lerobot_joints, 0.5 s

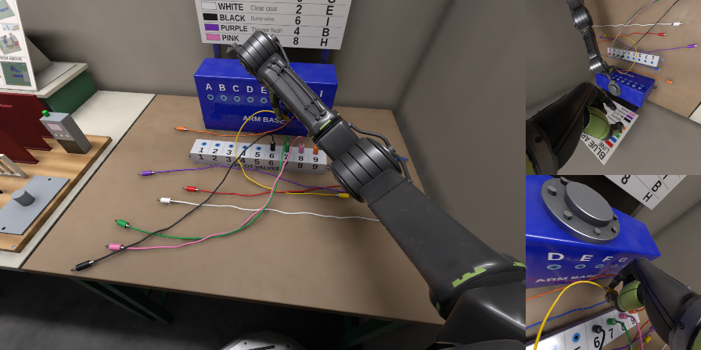R joints 71 3 -42 58 5 -109 75, 652 -145 119, 1 -1 -100, 59 -80 1, 1, tips 14 35 124, 16 57 125, 7 45 62, -10 43 55, -22 42 51. L joints 122 11 -60 24 89 -100 -121, 633 163 481, 80 1 -60, 39 75 54, 15, tips 15 -26 124, 15 -68 125, 7 -44 74, -10 -40 66, -21 -39 59. Torso joints 388. Base. Head -8 49. Camera 102 -10 504, 65 -9 -75, -14 -99 0
{"right_j1.pos": 71.0, "right_j2.pos": 2.8, "right_j3.pos": -42.4, "right_j4.pos": 58.1, "right_j5.pos": 4.9, "right_j6.pos": -108.9, "right_j7.pos": 75.0, "right_grip.pos": 1, "right_thumb_x.pos": 14.5, "right_thumb_y.pos": 35.0, "right_thumb_z.pos": 123.8, "right_index_x.pos": 16.0, "right_index_y.pos": 57.0, "right_index_z.pos": 124.9, "right_middle_x.pos": 6.8, "right_middle_y.pos": 45.0, "right_middle_z.pos": 62.3, "right_ring_x.pos": -10.1, "right_ring_y.pos": 43.4, "right_ring_z.pos": 55.4, "right_little_x.pos": -22.0, "right_little_y.pos": 42.0, "right_little_z.pos": 50.7, "left_j1.pos": 121.9, "left_j2.pos": 10.8, "left_j3.pos": -59.9, "left_j4.pos": 23.8, "left_j5.pos": 89.2, "left_j6.pos": -100.4, "left_j7.pos": -121.3, "left_grip.pos": 15, "left_thumb_x.pos": 15.1, "left_thumb_y.pos": -25.8, "left_thumb_z.pos": 124.3, "left_index_x.pos": 15.3, "left_index_y.pos": -67.6, "left_index_z.pos": 125.4, "left_middle_x.pos": 6.6, "left_middle_y.pos": -43.6, "left_middle_z.pos": 73.8, "left_ring_x.pos": -9.8, "left_ring_y.pos": -40.1, "left_ring_z.pos": 66.0, "left_little_x.pos": -21.0, "left_little_y.pos": -39.3, "left_little_z.pos": 59.2, "t1.pos": 388.3, "forward.pos": 0.0, "left.pos": 0.0, "turn_left.pos": 0.0, "pan.pos": -8.0, "tilt.pos": 48.6}

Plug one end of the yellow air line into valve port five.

{"right_j1.pos": 73.7, "right_j2.pos": 10.4, "right_j3.pos": -55.3, "right_j4.pos": 80.9, "right_j5.pos": 24.2, "right_j6.pos": -115.7, "right_j7.pos": 79.3, "right_grip.pos": 0, "right_thumb_x.pos": 18.6, "right_thumb_y.pos": 61.6, "right_thumb_z.pos": 112.0, "right_index_x.pos": 21.0, "right_index_y.pos": 31.4, "right_index_z.pos": 112.4, "right_middle_x.pos": 6.8, "right_middle_y.pos": 45.0, "right_middle_z.pos": 62.2, "right_ring_x.pos": -10.3, "right_ring_y.pos": 43.7, "right_ring_z.pos": 55.2, "right_little_x.pos": -21.5, "right_little_y.pos": 41.8, "right_little_z.pos": 51.1, "left_j1.pos": 122.1, "left_j2.pos": 10.5, "left_j3.pos": -60.0, "left_j4.pos": 23.0, "left_j5.pos": 89.1, "left_j6.pos": -100.4, "left_j7.pos": -121.6, "left_grip.pos": 16, "left_thumb_x.pos": 15.4, "left_thumb_y.pos": -25.6, "left_thumb_z.pos": 124.6, "left_index_x.pos": 15.2, "left_index_y.pos": -67.7, "left_index_z.pos": 125.4, "left_middle_x.pos": 6.6, "left_middle_y.pos": -43.7, "left_middle_z.pos": 73.2, "left_ring_x.pos": -9.8, "left_ring_y.pos": -40.0, "left_ring_z.pos": 65.9, "left_little_x.pos": -21.5, "left_little_y.pos": -39.4, "left_little_z.pos": 58.4, "t1.pos": 387.6, "forward.pos": 0.0, "left.pos": 0.0, "turn_left.pos": 0.0, "pan.pos": -8.0, "tilt.pos": 48.5}
